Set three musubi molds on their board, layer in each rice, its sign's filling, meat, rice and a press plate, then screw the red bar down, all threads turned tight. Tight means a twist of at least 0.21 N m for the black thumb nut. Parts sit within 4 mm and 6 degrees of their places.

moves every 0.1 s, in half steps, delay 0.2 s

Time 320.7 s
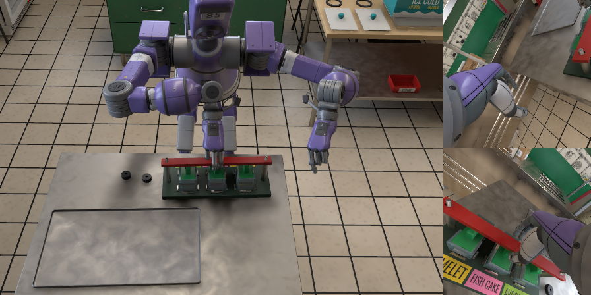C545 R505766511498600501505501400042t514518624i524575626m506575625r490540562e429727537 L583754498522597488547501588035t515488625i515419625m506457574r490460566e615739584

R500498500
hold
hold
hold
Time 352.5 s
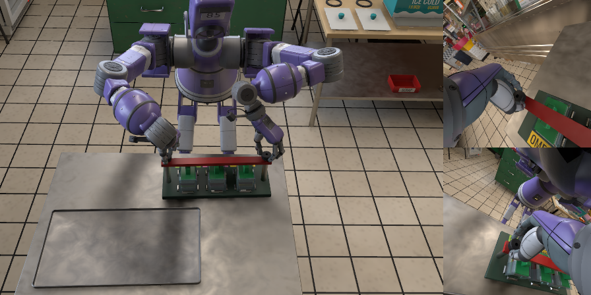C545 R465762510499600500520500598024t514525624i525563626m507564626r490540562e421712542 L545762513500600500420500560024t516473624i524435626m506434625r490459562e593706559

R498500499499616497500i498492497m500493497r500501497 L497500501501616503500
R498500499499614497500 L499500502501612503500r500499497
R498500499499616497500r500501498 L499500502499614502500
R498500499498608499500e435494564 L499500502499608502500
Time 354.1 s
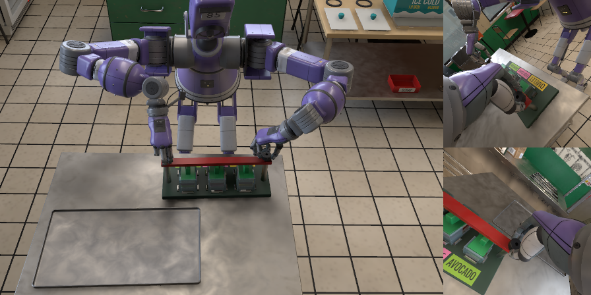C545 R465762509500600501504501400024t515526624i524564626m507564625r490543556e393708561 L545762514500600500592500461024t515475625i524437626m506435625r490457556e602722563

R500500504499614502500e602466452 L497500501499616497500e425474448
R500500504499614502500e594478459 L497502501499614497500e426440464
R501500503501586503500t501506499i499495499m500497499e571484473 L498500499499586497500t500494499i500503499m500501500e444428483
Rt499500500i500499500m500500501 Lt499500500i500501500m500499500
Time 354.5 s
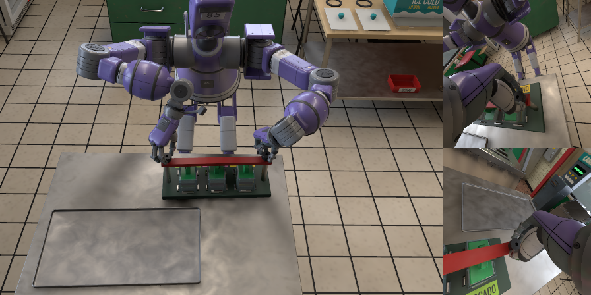C545 R465762509501600500431501428024t515525624i524563626m507564625r490543556e411702550 L545762514499600500536500407024t516475625i524437626m506435625r490457556e587720550

R501500503500486500500t500499500i500501500m500501500 L500500500500484500500t499501500i500499500m500499500
R502500501500432500500t500498500i500501500m500501500 L500500500498432499500t498502500i499499500m500498500e531502518
R500500500500400500500t500498499i499502499m500502499 L500500500499400497500t499502500i499498500m500497500e550498534
R502500501500390500500t500497500i500502500m500503500 L500500500501390498500t500503500i499498500m500497500
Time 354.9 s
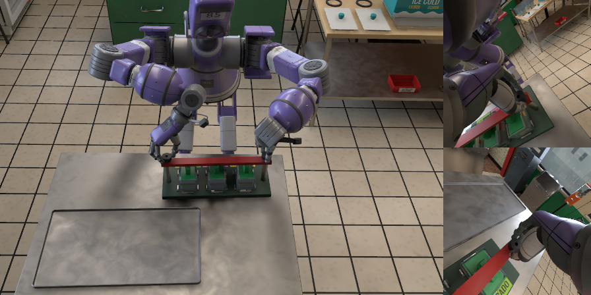C545 R465762509500600500412500453026t515524625i525565627m507565626r490543556e419700547 L545762514499600500505500400027t517476625i524435626m506435625r490457556e581711549

R502500501500386500500t500493500i500512499m500509499r500499504e400540549 L502500501500384500500t500508499i500490499m500492500r500501504
R502500501500386500500i499512499m500509500r500499505 L502500501499386502500t499506499i500490499m500492500r500502506
R500498500500388500500t500497500i499507499r500499505 L500500500499388502500t499503500r500503507
R498498499501390498500r500499505 L500502500500388500500t499499500i500498500r500501505e571522577
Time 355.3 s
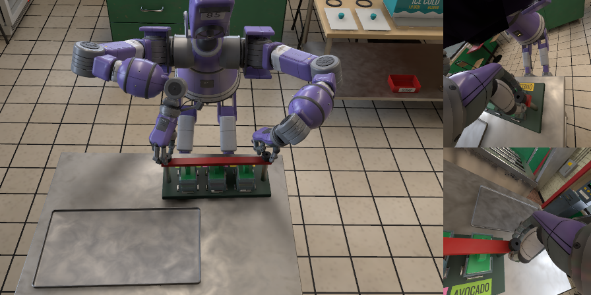C545 R465762509500600501466500406034t515520624i524570626m507570626r490543556e402704555 L545762514501600500571500430035t516480625i523431626m506430625r490458557e593712557

R498500499501394498500i500498500r500499505 L503500499500392500500r500500504
R498500499499396497500r500499504 L503500499497394501500t500499500e552520572
R498502499499402497500 L500500500497400501500r500500502
R499500497501404498500 L500500500499404502500
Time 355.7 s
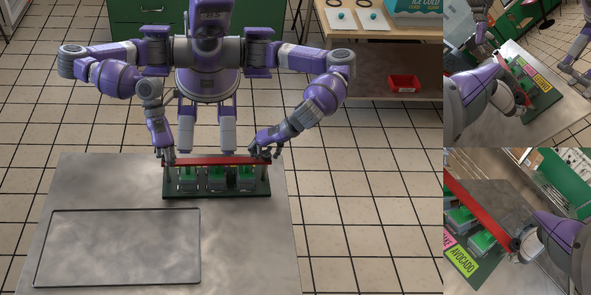C545 R466762510499600501543501410044t515517624i523577625m507576625r490541564e388713565 L545762514501600501600499501044t515483624i523424625m506424625r490460564e607715572

R501500498500406500500e512538475 L500498500500408500500e518504536
R500500500500404500500 L500500500500406500500e513516520
R500502500500402500500 L498500499500404500500e504518500
R500500500500400500500 L500500500500400500500e493512479
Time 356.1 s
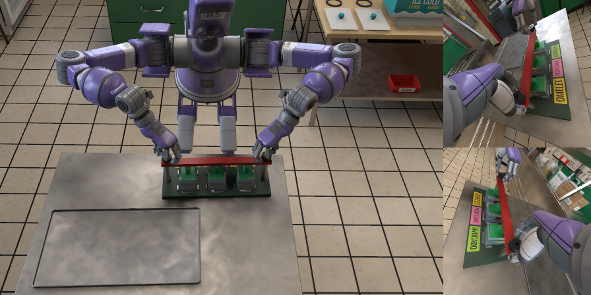C545 R466762509499600500590500457044t515517624i523576625m507576625r490540566e386720565 L545762514501600500577499564044t515482624i523424625m506424625r490460566e613716583

R502502501500392500500 L501500498500392500500
R500500500500388500500 L501500498497386501500
R500502500500388500500e586496438 L499500497498386499500e448456428
R500502500499390502500t500505500i500495500m500495500 L501500498500388500500t500495500i500505500m500505500
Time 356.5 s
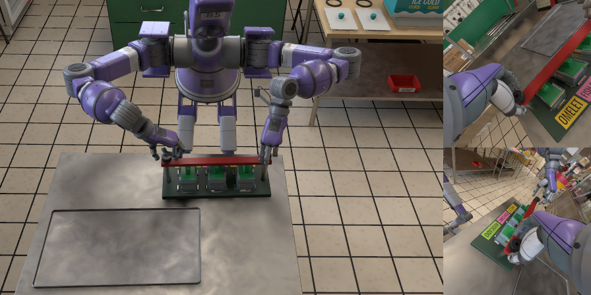C545 R465762510500600500596500526044t515517624i523576625m507576625r490540566e396724554 L545762514500600501517499599044t515482624i523424625m506424625r490460566e612718580

R500500500499388502500e593484450 L501498498501388498500
R500500500499390502500t500505500i500495500m500495500e585468463 L502500501501390498500t500495500i500505500m500505500
R500500500498392504500t500504500i500495500m500494500e579434479 L500502500501392498500t500496500i500505500m500505500e419462438
R497500501498410504500t500504500i500495500m500495500e566424492 L501502503503410499500t500496500i500505500m500505500e429456459
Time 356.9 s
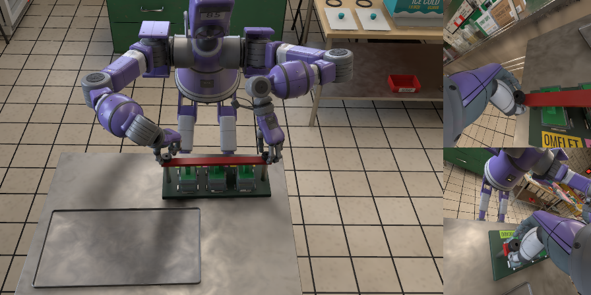C545 R466762510501600500557499582039t515520624i524573625m507574626r490540566e413724543 L545762513499600500450500586039t515480624i523427625m506427625r490460566e600711564

R497496501499450502500t500504500i500495500m500494500 L502498501501448498500t500496500i500505500m500505500
Rt500499500i500495500m500494500 Lt500496500i500505500m501500500
R498500499i500495500m500494500 L499500502t499500500i500501500m500501500
R500500500499500502500i500494500m500500499 Lt500496499i500502499m500502499r500500499
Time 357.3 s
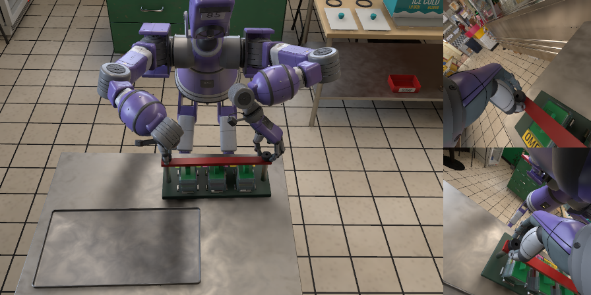C545 R465762510500600500493500600028t515524625i523567625m507567626r490540566e426712540 L545762513499600500407500536028t515475624i524433626m506432625r490460566e587704556

R501500498499516502500t500506499i500498499m500497498 L500500500502518501500t501492498i499504498m500505498r500500497
R501502498497558501500t500511498i499497498m499496498r500500498e471494510 L500500500502558501500i499505498
R501502498498594499500t501514497i499495498m499493498r500500497 L500500500500592500500t500493498i499505499m500504499r500500497e562510550
R500500500500612500500i499493498 L498500499500610500500t500492498r500500497
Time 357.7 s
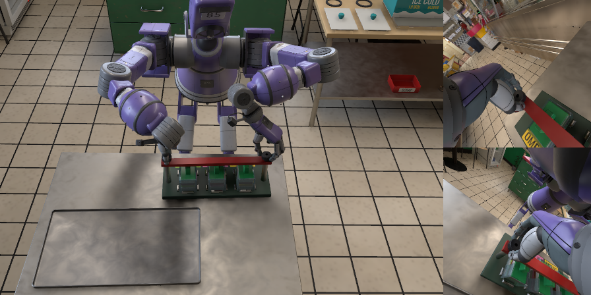C545 R465762510500600500494500600026t515523625i524563626m507564625r490540566e425712540 L545762514500600500407500537025t515473624i524433625m506434625r490460565e588704556

R500500500501614498500t502511498r500500497e413496542 L498500499500614500500t500491498i499506499e583548572
R498500499501614498500t502510498i499495498r500500497e406502552 L498500499499614502500t500491498m500505499r500500497
R498500499498612499500t502511498i499494499 L499500502499612502500
R498500499498612499500r500500497 L497500501500612500500m500505498r500499497
